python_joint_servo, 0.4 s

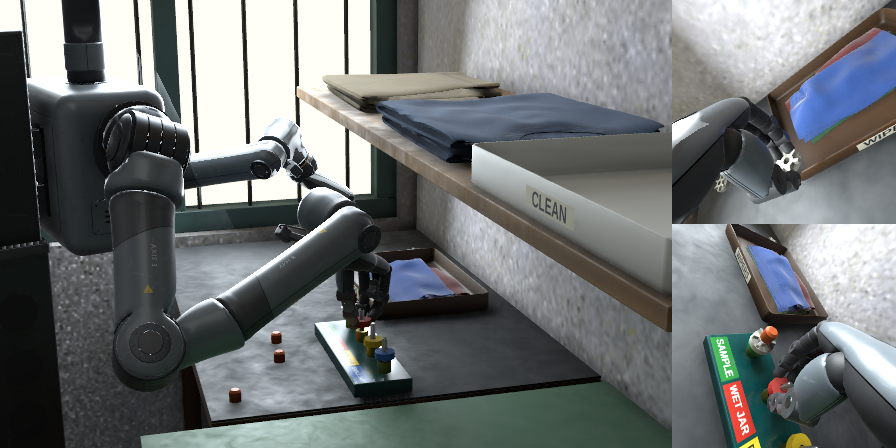R joints -21 31 18 132 -129 78 161, 392 -257 64, 1 -1 -100, 92 40 1, 19, tips 17 28 123, 25 62 125, 6 64 124, -14 43 56. L joints 31 46 -42 118 31 -76 47, 569 119 89, 0 0 -100, -97 23 0, 21, tips 17 -26 123, 25 -63 124, 6 -65 124, -14 -43 57. Torso joints 561. Base. Camera -443 -1588 633, 49 83 -26, 86 -51 -1
right.servo_j([-0.370, 0.539, 0.307, 2.308, -2.257, 1.361, 2.817])
right.gripper.move(0.019)
right.move_thumb(0.017, 0.028, 0.123)
right.move_index(0.025, 0.062, 0.125)
right.move_middle(0.006, 0.064, 0.124)
right.move_ring(-0.014, 0.043, 0.056)
left.servo_j([0.543, 0.809, -0.727, 2.065, 0.533, -1.332, 0.814])
left.gripper.move(0.021)
left.move_thumb(0.017, -0.026, 0.123)
left.move_index(0.025, -0.063, 0.124)
left.move_middle(0.006, -0.065, 0.124)
left.move_ring(-0.014, -0.043, 0.057)
torso.move(0.561)
base.move(0.000, 0.000, 0.000)

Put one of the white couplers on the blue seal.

right.servo_j([-0.387, 0.531, 0.294, 2.288, -2.265, 1.334, 2.798])
right.gripper.move(0.004)
right.move_thumb(0.021, 0.061, 0.109)
right.move_index(0.024, 0.044, 0.118)
right.move_middle(0.006, 0.046, 0.116)
right.move_ring(-0.013, 0.043, 0.056)
left.servo_j([0.546, 0.808, -0.728, 2.063, 0.534, -1.334, 0.814])
left.gripper.move(0.006)
left.move_thumb(0.019, -0.041, 0.119)
left.move_index(0.025, -0.057, 0.123)
left.move_middle(0.006, -0.054, 0.119)
left.move_ring(-0.013, -0.043, 0.057)
